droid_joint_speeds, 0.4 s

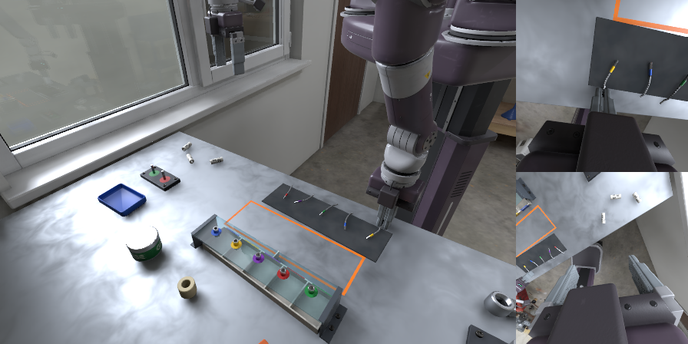R joints -6 23 27 92 0 38 -11, 463 -145 292, 1 0 -100, 29 -96 0, 94. L joints 19 50 64 96 0 -30 16, 199 237 13, -1 0 -100, 57 -82 0, 3. Torso joints 861. Camera 568 603 484, -18 -79 -58, -97 25 -4

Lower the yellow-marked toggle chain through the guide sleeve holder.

[0.00, 0.00, 0.00, 0.00, 0.00, 0.00, 0.00, 0.00, -0.10, -0.48, 0.03, 0.40, 0.02, -0.24, -0.10, 0.94, 0.000]
